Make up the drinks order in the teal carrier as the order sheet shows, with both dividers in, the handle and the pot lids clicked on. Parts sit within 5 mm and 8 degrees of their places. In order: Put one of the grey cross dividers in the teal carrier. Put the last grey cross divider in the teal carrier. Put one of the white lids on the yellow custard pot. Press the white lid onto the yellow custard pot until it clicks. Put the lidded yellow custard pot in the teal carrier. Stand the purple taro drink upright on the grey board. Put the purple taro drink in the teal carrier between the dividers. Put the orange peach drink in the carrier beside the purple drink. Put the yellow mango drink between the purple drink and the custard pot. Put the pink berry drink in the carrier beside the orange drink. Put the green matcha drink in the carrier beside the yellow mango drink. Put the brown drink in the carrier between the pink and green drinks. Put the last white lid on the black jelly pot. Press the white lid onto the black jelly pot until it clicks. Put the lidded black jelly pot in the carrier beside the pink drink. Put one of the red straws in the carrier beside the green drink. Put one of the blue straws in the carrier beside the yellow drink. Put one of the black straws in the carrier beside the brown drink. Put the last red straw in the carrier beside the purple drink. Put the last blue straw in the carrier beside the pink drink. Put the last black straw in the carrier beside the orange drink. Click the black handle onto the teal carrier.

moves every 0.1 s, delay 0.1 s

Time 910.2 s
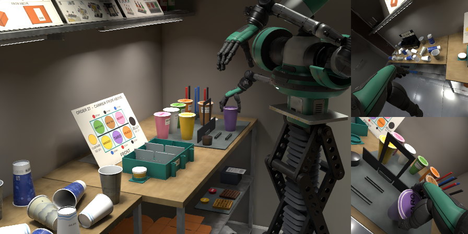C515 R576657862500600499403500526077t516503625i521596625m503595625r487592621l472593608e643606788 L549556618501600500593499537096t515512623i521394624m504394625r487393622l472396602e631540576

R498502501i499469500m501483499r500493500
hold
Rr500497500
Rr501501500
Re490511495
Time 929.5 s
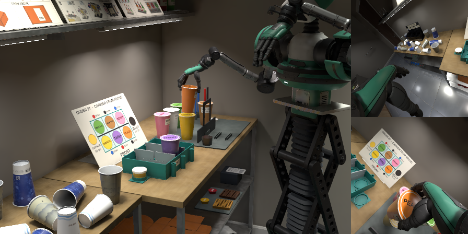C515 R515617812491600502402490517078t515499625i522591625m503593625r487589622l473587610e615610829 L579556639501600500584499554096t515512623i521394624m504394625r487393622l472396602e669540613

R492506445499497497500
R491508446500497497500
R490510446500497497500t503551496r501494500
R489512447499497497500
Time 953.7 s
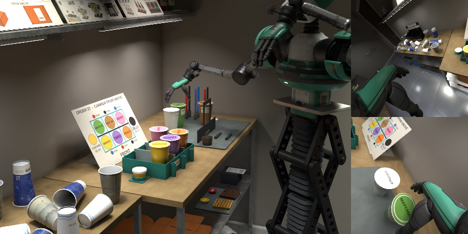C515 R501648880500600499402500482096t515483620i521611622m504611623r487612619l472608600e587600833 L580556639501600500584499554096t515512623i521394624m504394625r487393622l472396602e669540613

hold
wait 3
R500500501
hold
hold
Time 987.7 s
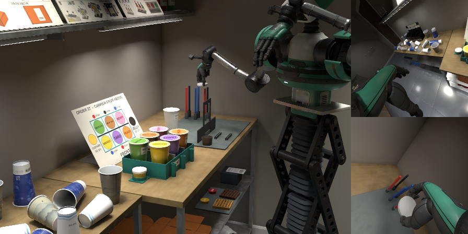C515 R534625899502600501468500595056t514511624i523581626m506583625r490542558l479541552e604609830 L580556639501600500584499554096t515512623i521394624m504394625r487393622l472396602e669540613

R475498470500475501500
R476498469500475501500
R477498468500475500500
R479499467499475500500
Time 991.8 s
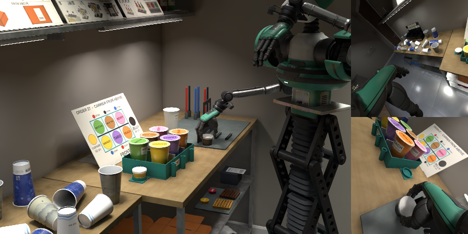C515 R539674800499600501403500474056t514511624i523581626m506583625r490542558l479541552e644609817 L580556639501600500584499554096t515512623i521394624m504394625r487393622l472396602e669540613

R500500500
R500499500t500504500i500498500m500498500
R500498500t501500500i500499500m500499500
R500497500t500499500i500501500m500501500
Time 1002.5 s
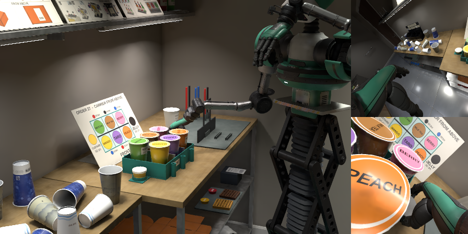C515 R499677778501600501406500533055t515512624i524581625m506582625r490542556l478542551e603629795 L580556639501600500584499554096t515512623i521394624m504394625r487393622l472396602e669540613

R500498501t500506500i500497500m500497500
R500497500t500499500i500501500m500501500
R500494500t500499500i500501500m500501500
R500486500t500499500i500502500m500502500e497499504
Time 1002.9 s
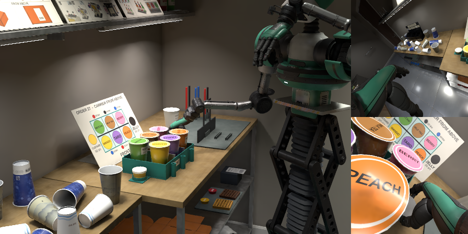C515 R499676778501600501406500534057t515510625i524582626m506583626r490542556l478542551e603629795 L580556639501600500584499554096t515512623i521394624m504394625r487393622l472396602e669540613

R500477500t500498500i500502500m500502500e496498505
R500473500t500495500i500506500m500505500r500499501l500499501e496499504
R500475500t500494500i500507500m500506500r500497503e495499502
R500485500r500499506l501498505
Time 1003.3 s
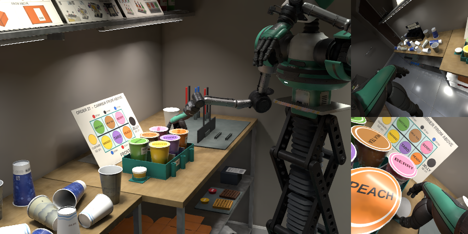C515 R499667778500600501406500534066t515506625i524587626m506587626r490541557l478541551e602628797 L580556639501600500584499554096t515512623i521394624m504394625r487393622l472396602e669540613

Rr500499505l501499504
hold
Rr500500502l500500502
R500498501t500502500i500498500m500497500r500500504l500499504
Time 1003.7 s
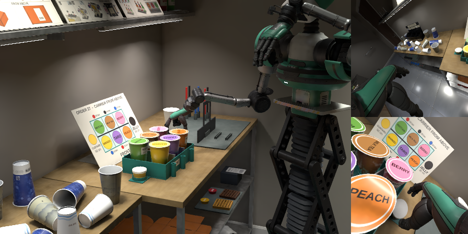C515 R499664778500600501406500534072t515503625i524590626m507590626r490540562l479540556e602628797 L580556639501600500584499554096t515512623i521394624m504394625r487393622l472396602e669540613

R499491506500501500500t500508500i500492500m500492500
R498483514500502500500t500511500i500489500m500488500
R496477531501504501500t500511500i500489500m500488500
R494475548501506501500t500510500i500488500m500487500
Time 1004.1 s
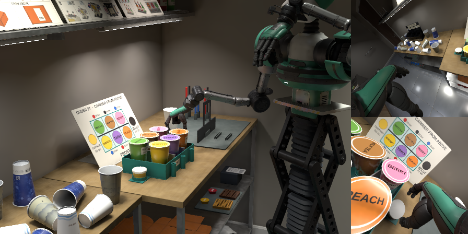C515 R498661780500600500406500535058t515510625i524583626m506582626r490540566l478539559e601628798 L580556639501600500584499554096t515512623i521394624m504394625r487393622l472396602e669540613

R493476557500508501500t500509500i500490500m500494500
R494478561500508501500t500508500m500495500
R495480562501508501500t500504499i499496499m500495499
R497481563501508501500t501517496i498490498m499489497r500501498l501501498
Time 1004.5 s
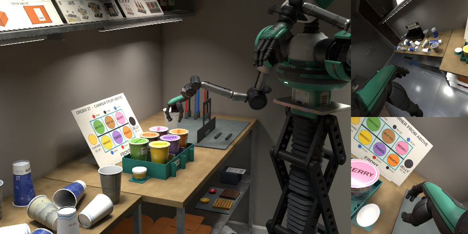C515 R496650806499600501411498545032t515523625i524570626m506570626r490540566l478539559e599624806 L580556639501600500584499554096t515512623i521394624m504394625r487393622l472396602e669540613

R498482563501509502500t500501500i500499500m500498500r500501500l501500500e497490519
R500483563501509502500t501510498i500496499m500497499r500500499l500500499
R501482563501508502500t499494502i501505501m500505501r500500501l500500501
R503483563501508501500
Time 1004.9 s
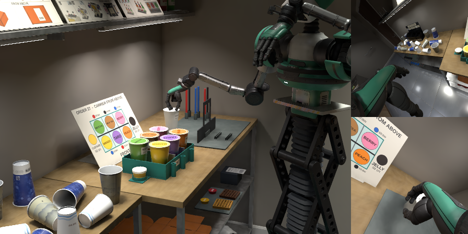C515 R495644829497600502416496555020t516530623i523565625m506565625r490541565l479539559e598621812 L580556639501600500584499554096t515512623i521394624m504394625r487393622l472396602e669540613

R504484563501509501500m500504501r500500501
R506484563502509501500t500497500
R507484563502509502500
R508484562502509502500
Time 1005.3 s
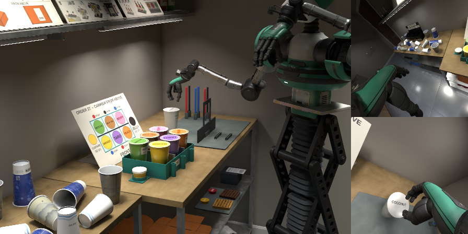C515 R497636859496600504425494566029t515525624i524569625m506569625r490540566l479539559e594615820 L580556639501600500584499554096t515512623i521394624m504394625r487393622l472396602e669540613

R510485562502509501500
R512486563502509501500e493482519
R513486563502509501500
R515487563502509501500
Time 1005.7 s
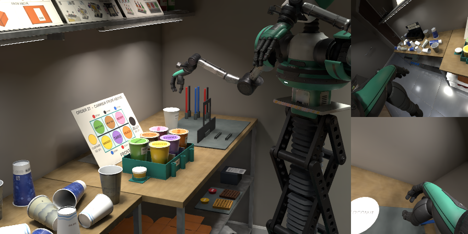C515 R502630885495600506434492575029t515525624i524569625m506569625r490540566l479539559e591608828 L580556639501600500584499554096t515512623i521394624m504394625r487393622l472396602e669540613

R516488562502509501500
R517490561502508501500
R518493557502508501500
R517496551502508501500
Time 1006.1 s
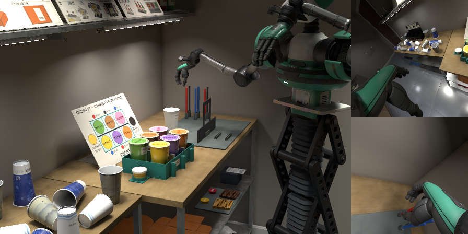C515 R507626908494600507442491581029t515525624i524569625m506569625r490540566l479539559e587601833 L580556639501600500584499554096t515512623i521394624m504394625r487393622l472396602e669540613

R513502539502506501500
R509506526502504500500
R506512514
R502515505
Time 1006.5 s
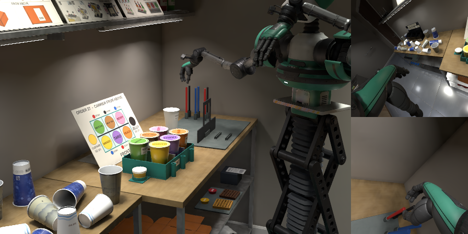C515 R513627926494599509449489586029t515525624i524569625m506569625r490540566l479539559e584591837 L580556639501600500584499554096t515512623i521394624m504394625r487393622l472396602e669540613

R500512501
R500506500
hold
hold
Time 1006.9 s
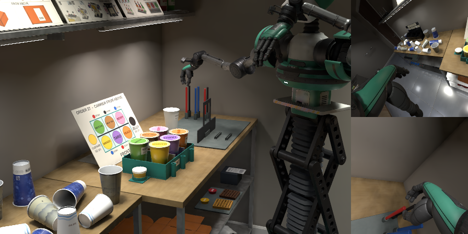C515 R514631926494599509450489586029t515525624i524569625m506569625r490540566l479539559e584592837 L580556639501600500584499554096t515512623i521394624m504394625r487393622l472396602e669540613

hold
hold
R501509499501501500500t500505500i500495500m500495500
R501518499
R501523500t500505500i500495500m500495500
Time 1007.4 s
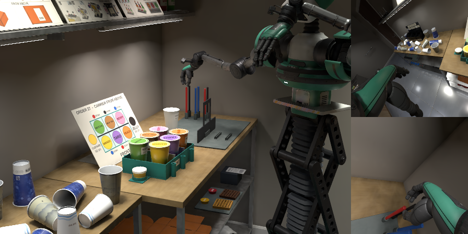C515 R514634926494599510450488586024t515527624i524566625m506566625r490540566l479539559e584594836 L580556639501600500584499554096t515512623i521394624m504394625r487393622l472396602e669540613

R501520500t500504500i500495500m500495500
R501513500t500504500
Rt500503499m500498499r500500499
Rt500501500m500499500r500499500
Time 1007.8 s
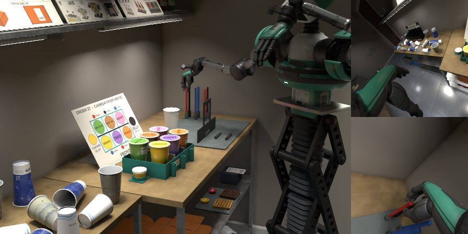C515 R514640926494599510450488586014t515532624i524561626m506561625r490540566l479539559e584594836 L580556639501600500584499554096t515512623i521394624m504394625r487393622l472396602e669540613

Rr500499500
Rr500500501
Rr500501500
Rt500506499
Rt501508498
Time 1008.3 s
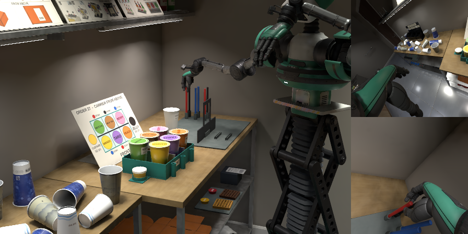C515 R514640926494599511450488586012t515533624i524560625m506560625r490540566l479539559e584594836 L580556639501600500584499554096t515512623i521394624m504394625r487393622l472396602e669540613

Rt501508498
Rt501508497
Rt501508497
Rt500508497
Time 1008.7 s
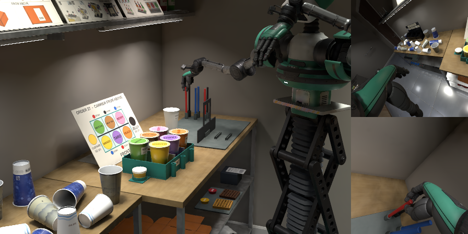C515 R514640926494599511450488586005t516542622i524561626m506561626r490540566l479539559e584594836 L580556639501600500584499554096t515512623i521394624m504394625r487393622l472396602e669540613

Rt500508496
Rt500508496
hold
Rt500506498i499497499
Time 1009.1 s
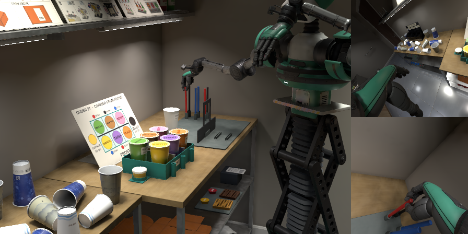C515 R514640926494599511450488586003t516544620i524563626m506562626r490540566l479539559e584594836 L580556639501600500584499554096t515512623i521394624m504394625r487393622l472396602e669540613

hold
hold
R500489500
R500478500
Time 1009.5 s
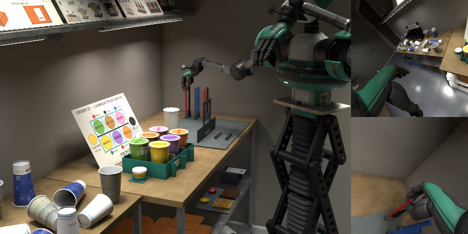C515 R514639926494599510450488586003t516544621i524563626m506562626r490540566l479539559e584594836 L580556639501600500584499554096t515512623i521394624m504394625r487393622l472396602e669540613

R500469500
R501466497500499500500
R502466483500498500500e513508500
R505471465500496500500
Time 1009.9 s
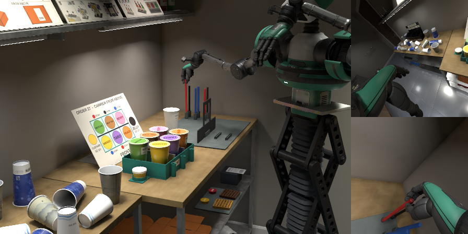C515 R514625924494599511449487585003t516545621i524563626m506562626r490540566l479539559e586595837 L580556639501600500584499554096t515512623i521394624m504394625r487393622l472396602e669540613

R507478450500494501500
R507483441500493501500
R506487436501492501500
R504489434501492501500
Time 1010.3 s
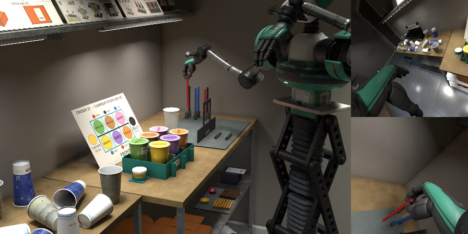C515 R517618904491599512443485581003t516545621i524563626m506562626r490540566l479539559e594605832 L580556639501600500584499554096t515512623i521394624m504394625r487393622l472396602e669540613

R502490434501492501500
R500491434501492501500e517516484
R498492434501492501500
R497492434501492501500
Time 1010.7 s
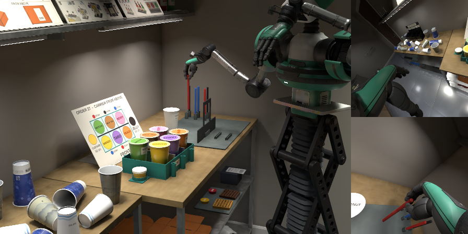C515 R517613877488598515435481574003t516545621i524563626m506562626r490540566l479539559e603615823 L580556639501600500584499554096t515512623i521394624m504394625r487393622l472396602e669540613

R494492434501492501500
R492492435501491502500
R489493435501491502500e500505492
R488493435500491502500e496503495
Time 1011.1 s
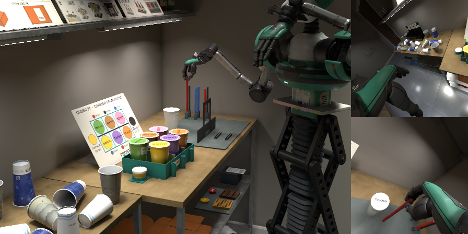C515 R515610850483597516428477565003t516545621i524563626m506562626r490540566l479539559e607619817 L580556639501600500584499554096t515512623i521394624m504394625r487393622l472396602e669540613

R485493436500491501500
R483493437500491501500
R480493438500491501500
R478493438500492501500
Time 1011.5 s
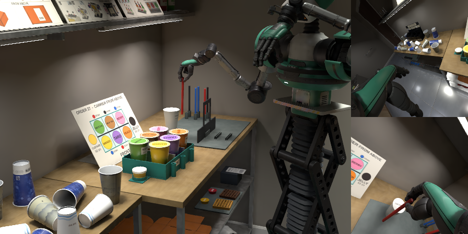C515 R508607824480597515421475556003t516545621i524563626m506562626r490540566l479539559e603620815 L580556639501600500584499554096t515512623i521394624m504394625r487393622l472396602e669540613

R476494440500492501500
R474494441500491500500
R471494442499491499500e459489493
R469494444498491499500
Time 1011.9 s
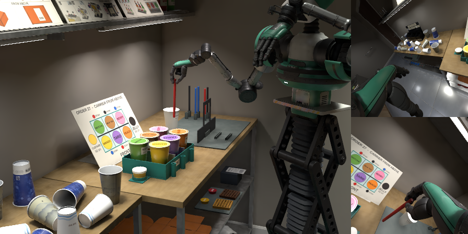C515 R496604796477597513414474544003t516545621i524563626m506562626r490540566l479539559e585617813 L580556639501600500584499554096t515512623i521394624m504394625r487393622l472396602e669540613

R467495445498492499500
R465496446499492499500
R463497447499491499500
R461497448498491499500
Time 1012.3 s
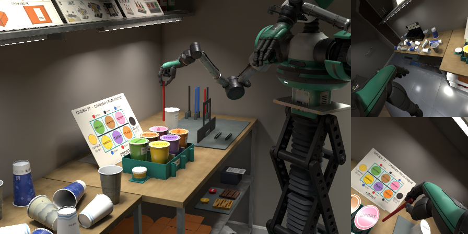C515 R482602773478597509409476534003t516545621i524563626m506562626r490540566l479539559e567611804 L580556639501600500584499554096t515512623i521394624m504394625r487393622l472396602e669540613

R459498449498491499500
R457500450498492499500
R455502452498492499500
R454503453498492499500
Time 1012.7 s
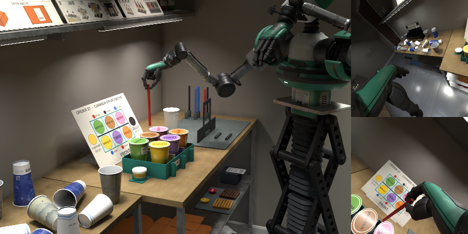C515 R464602752480598506405480524003t516545621i524563626m506562626r490540566l479539559e554604788 L580556639501600500584499554096t515512623i521394624m504394625r487393622l472396602e669540613

R453506455499492500500
R453510456499492500500
R455515460499492501500
R458520464499493501500
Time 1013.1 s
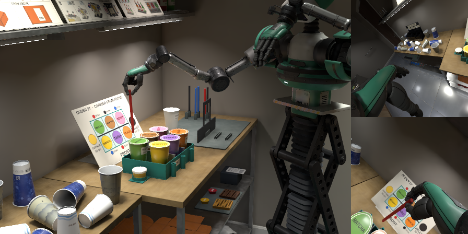C515 R447605736482598504403482515003t516545621i524563626m506562626r490541566l479539559e547596775 L580556639501600500584499554096t515512623i521394624m504394625r487393622l472396602e669540613

R467526473499495502500
R477529481499497502500
R488530490
R496525495499499501500
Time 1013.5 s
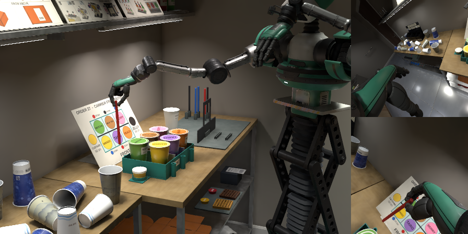C515 R434617726481598502402481509003t516545621i524563626m506562626r490541566l479539559e543583761 L579556639501600500584499554096t515512623i521394624m504394625r487393622l472396602e669540613

R500517498
hold
R500502500
hold
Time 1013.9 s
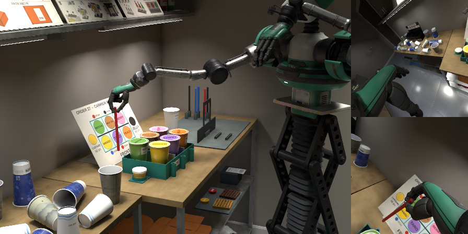C515 R434621725480598502402480508003t516545621i524563626m506562626r490541566l479539559e544584761 L580556639501600500584499554096t515512623i521394624m504394625r487393622l472396602e669540613

hold
hold
R509501500
R518503500
R522506501
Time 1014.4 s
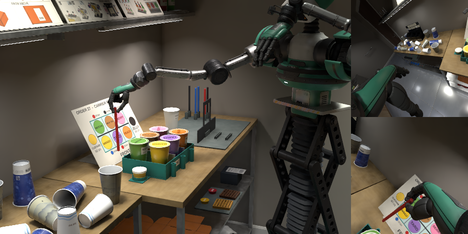C515 R435621725480598502402480508003t516545621i524563626m506562626r490541566l479539559e544586762 L579556639501600500584499554096t515512623i521394624m504394625r487393622l472396602e669540613

R520506500
R513508500
R505510500
R500513500
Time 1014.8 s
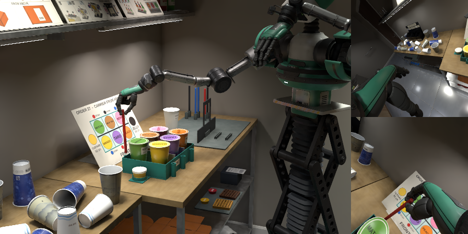C515 R443624725480598501402480508003t516545621i524563626m506562626r490541566l479539559e548596767 L580556639501600500584499554096t515512623i521394624m504394625r487393622l472396602e669540613

R500516499
R502522498500500501500
R504527498501500502500
R505526498501500503500
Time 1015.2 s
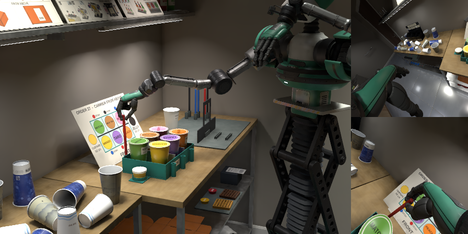C515 R443631725480598501402480509003t516545621i524563626m506562626r490541566l479539559e550598767 L579556639501600500584499554096t515512623i521394624m504394625r487393622l472396602e669540613

R504520498
R502512499501499501500
hold
hold
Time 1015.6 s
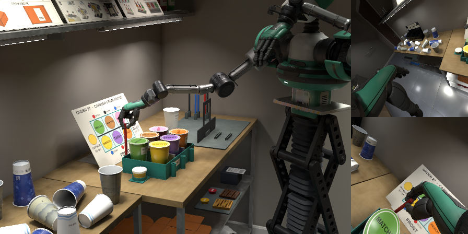C515 R445640724477597503403477508003t516545621i524563626m506562626r490541566l479539559e552601767 L580556639501600500584499554096t515512623i521394624m504394625r487393622l472396602e669540613

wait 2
R500498500t500504498i499497499m500498499
R500497500t500501500i500499500m500499500
R500497500t500499500i500501500m500501500
R500495500t500499500i500501500m500501500
